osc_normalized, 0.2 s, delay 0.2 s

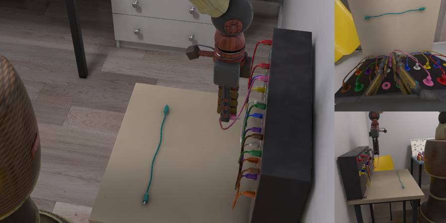R 676 32 1002, 4 0 -100, 18 98 1, 12. Camera 603 -798 1878, -5 68 -73, 100 7 -1

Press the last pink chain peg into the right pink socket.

[0.100, -0.020, 0.001, -0.001, 0.004, 0.000, 1.00]
